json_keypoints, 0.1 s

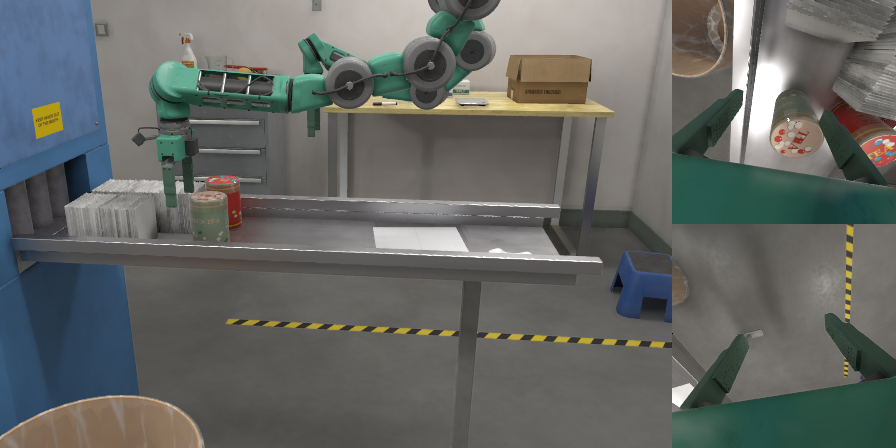R 400 -338 1014, 0 0 -100, 0 -100 0, 104. L 615 287 979, 1 0 -100, 0 -100 0, 104. Base. Camera 122 1570 1375, 10 -94 -33, -99 -11 0
{"right": {"points": [399.6, -337.8, 1134.0, 399.6, -275.8, 1014.0, 399.6, -399.8, 1013.9]}, "left": {"points": [613.9, 287.4, 1099.3, 614.6, 225.5, 979.2, 614.6, 349.5, 979.3]}, "base": [0.0, 0.0, 0.000]}

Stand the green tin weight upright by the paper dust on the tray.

{"right": {"points": [399.4, -337.9, 1133.9, 399.4, -275.9, 1013.9, 399.4, -399.9, 1013.9]}, "left": {"points": [583.8, 266.1, 1122.2, 583.8, 204.1, 1002.2, 583.8, 328.1, 1002.3]}}
